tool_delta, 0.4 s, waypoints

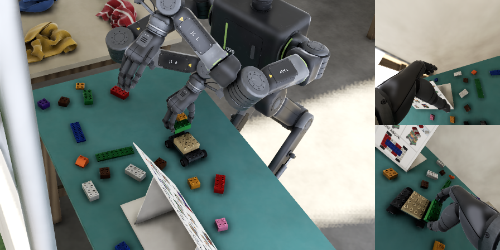R 75 1252 1311, 0 100 0, -83 0 -56, 58, tips 15 5 124, 23 79 125, 6 78 125, -10 43 56, -22 41 51. L -65 943 1180, 1 100 0, 68 -1 73, 96, tips 15 12 123, 21 -106 124, 4 -106 125, -13 -107 122, -28 -104 102. Base. Camera 1341, 6 69 72, 100 -8 0

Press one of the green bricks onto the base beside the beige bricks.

R499501504501500500485t501526498i499487498m500487497r500500500l500500500 L501500500500500500500 B500500500
